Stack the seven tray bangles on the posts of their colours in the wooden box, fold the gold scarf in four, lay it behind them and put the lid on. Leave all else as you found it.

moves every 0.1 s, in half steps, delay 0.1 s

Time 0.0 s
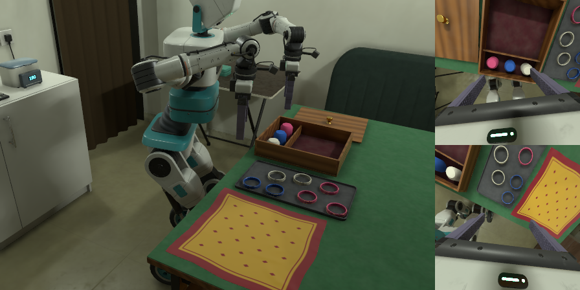C527 R526636539500600500487500401128e455586520 L576643620500600500487500401128e562578694

hold
B500500498
B500500494
B500500488
B500500481
B500500475
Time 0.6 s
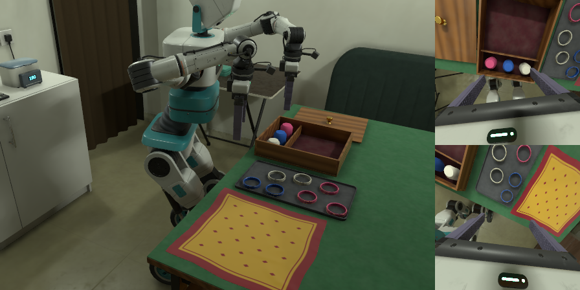C527 R521636537500600500483500401128e450586521 L575643617500600500483500401128e563578691

R498500499 B500500469
B500500463
L498500499 B500500458
B500500453
B500500447
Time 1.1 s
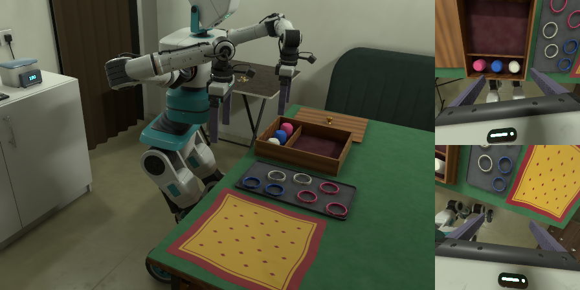C527 R503636531500600500469500405128e430586526 L568643602500600500469500405128e568578677

B500500442
R498500499 L499500497 B500500438
B500500435
L500500500 B500500431
R499500502 B500500428
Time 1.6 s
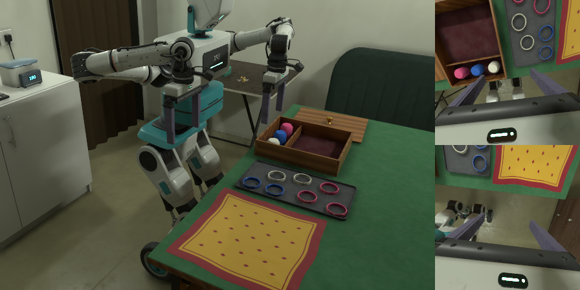C527 R472636527500600500446500416128e400586540 L552643579500600500446500416128e570578652

B500500425
B500500422
B500500420
B500500419
B500500418
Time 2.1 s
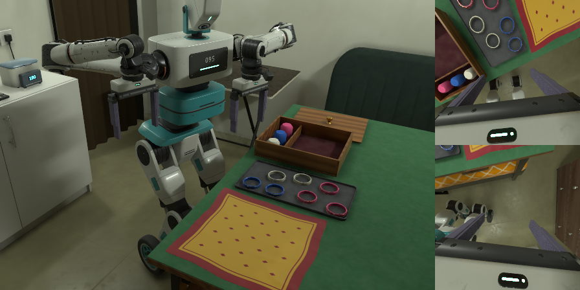C527 R438636531500600500425500433128e375586560 L529643560500600500425500433128e567578628

B500500418
B500500417
B500500418
B500500419
B500500420
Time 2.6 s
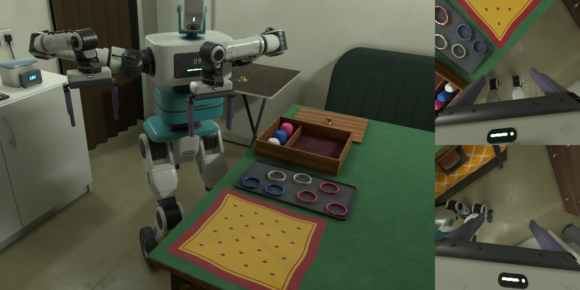C527 R397636551500600500407500463128e347586603 L493643546500600500407500463128e550578594

B500500421
B500500424
B500500427
B500500430
B500500434
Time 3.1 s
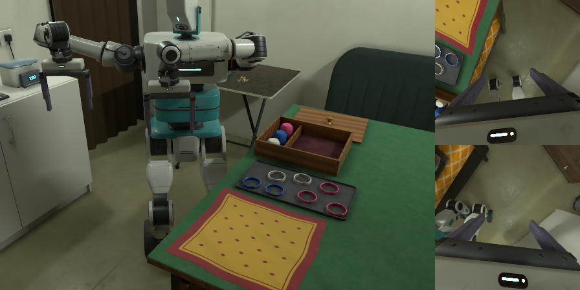C527 R373636574500600500401500489128e338586634 L464643544500600500401500489128e534578577

B500500438
B500500442
B500500446
B500500451
B500500457
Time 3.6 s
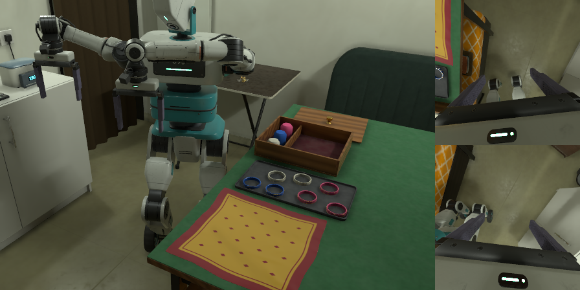C527 R357636598500600500401500512128e338586666 L439643549500600500401500512128e514578565

B500500462
R501500498 B500500467
B500500473
L501500498 B500500480
B500500486
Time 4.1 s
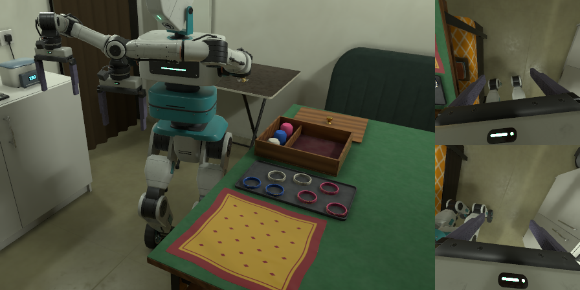C527 R351636614500600500403500525128e341586687 L425643554500600500403500525128e500578559

R501500498 L503500499 B500500492
B502500498
B508500500
B518500500
B529500500
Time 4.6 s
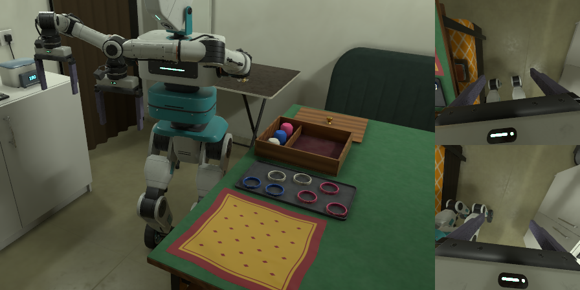C527 R350636614500600500404500527128e341586687 L424642552500600500404500527128e499578557

B539500501
B548500501
B555500500
B560500500
B563500501
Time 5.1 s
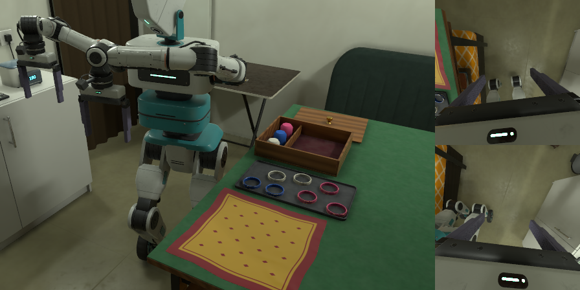C527 R343636589500600500404500527128e335586664 L417643528500600500404500527128e493578535

B564500501
B564500500
B562500500
B558500501
B552500501
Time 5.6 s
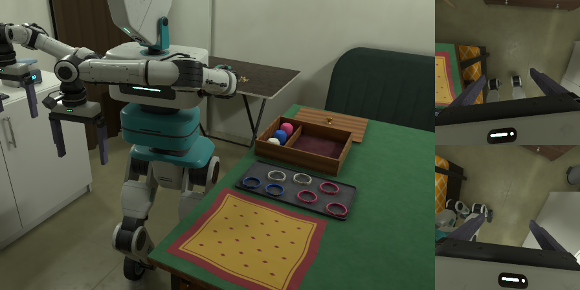C527 R333636551500600500404500526128e323586623 L407643490500600500404500526128e482578495

B545500500
B537500500
B527500500
B517500500
B507500501
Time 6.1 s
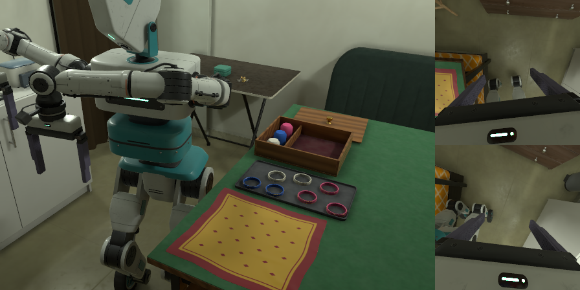C527 R328636533500600500404500526128e319586607 L402643473500600500404500526128e477578478

B501500505
B499500513
B499500523
R499500497 B500500533
L501500498 B501500541
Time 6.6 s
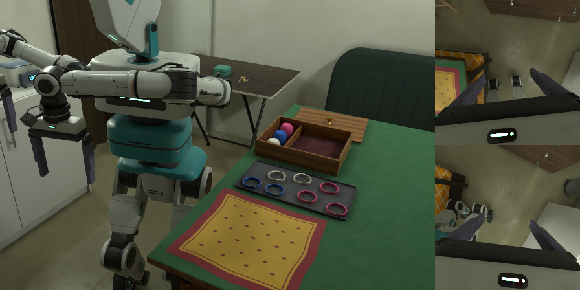C527 R330636527500600500402500521128e317586600 L407643470500600500402500521128e481578478

R501500498 B501500548
B500500555
L502500501 B500500562
B500500568
R501500498 L501500498 B500500572
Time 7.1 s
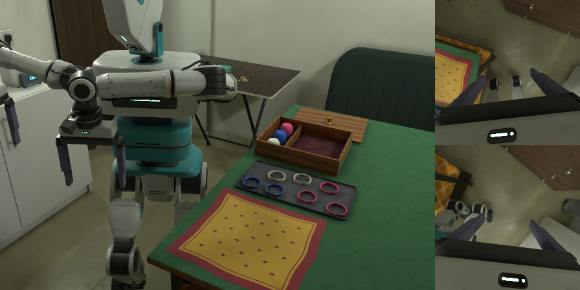C527 R342636503500600500400500500128e314587573 L430643464500600500400500500128e499578486

B500500575
B500500578
B500500579
B500500578
B500500577
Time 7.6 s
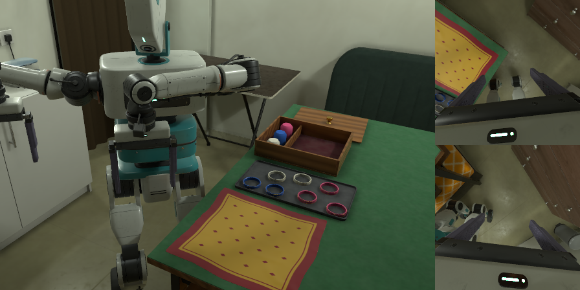C527 R368636474500600500404500471128e319587534 L463643463500600500404500471128e522578504

B500500575
B500500571
B500500566
B500500561
B500500555
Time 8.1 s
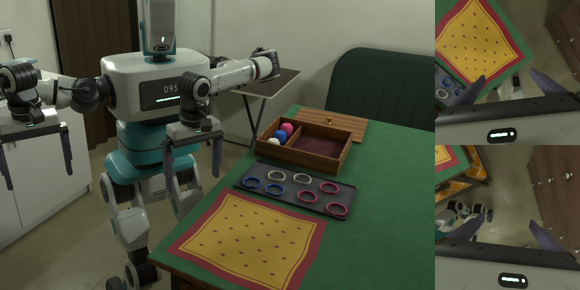C527 R398636456500600500416500446128e335587499 L492643471500600500416500446128e538578527

B500500547
B500500539
R498500499 B500500531
L498500499 B500500522
B500500512
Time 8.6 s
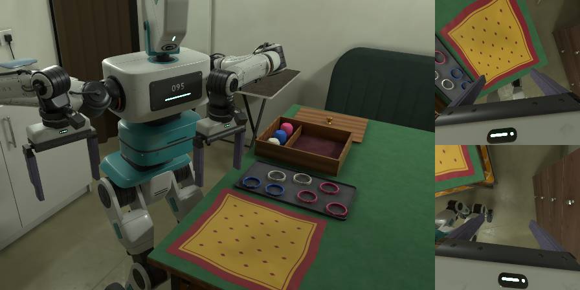C527 R417636449500600500426500432128e351587479 L508643479500600500426500433128e544578545

R497500501 L497500501
hold
hold
hold
L516506520500496500460
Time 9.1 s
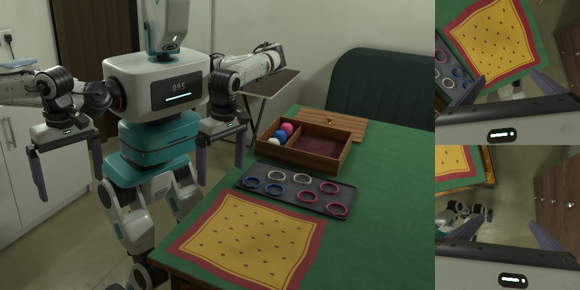C527 R418636449500600500427500432128e351586479 L508643479500600500427500432128e544578545

L531514544500490500460
L547520564500484500460
L555524574500482500500
L557526578502482501469
L557526580502482501500
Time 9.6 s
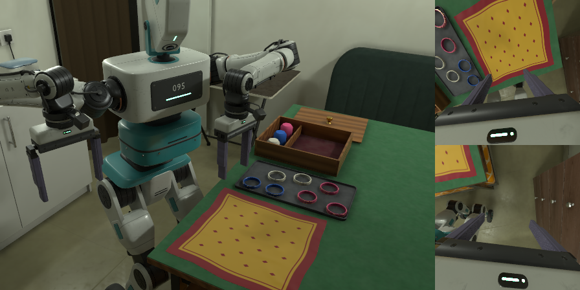C527 R418636449500600500427500432128e351586479 L519648494500600499436499423088e557579557

L557526580502482501500e550504580
L559526579503480499500
L559524579503480499500
L559526579503482499500
L557526580502482501500
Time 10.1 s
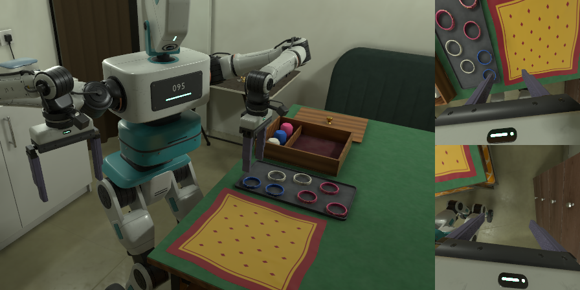C527 R418636449500600500427500432128e351587479 L537656519500600499452499412080e573583585

L557526580502482501500e523520594
L559526579503482499500e515520591
L559526579501480498500e507520593
L557530578501480498500
L555534574501482498500
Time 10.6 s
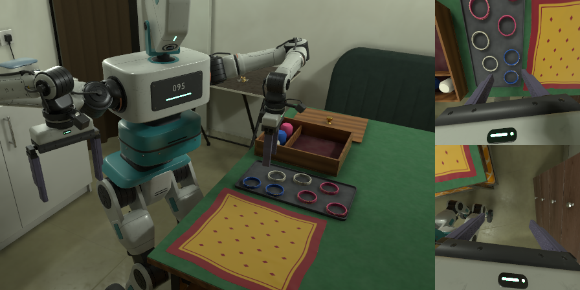C527 R418636449500600500427500432128e351587479 L553663541500600499469499405080e577589613

L543550559502486501500
L530564541502490501500
L516564523
L506552509
L501528503501500498500
